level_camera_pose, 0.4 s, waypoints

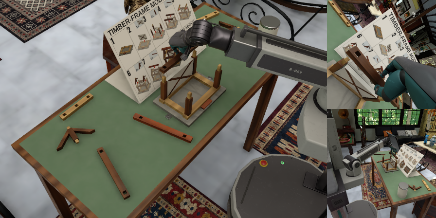R 73 981 1072, 19 96 22, -76 0 65, 3, tips 15 30 121, 15 65 122, 7 32 71, -8 28 64, -17 31 57. Base. Camera 1188, 0 78 63, 100 0 0
R518745518519596522424500565003t500500500i500500500m500500500r500500500l500500500 B500500500

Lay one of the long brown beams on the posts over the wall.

R518745518519595523424499565000t501509497i502490498l501500501 B502505500
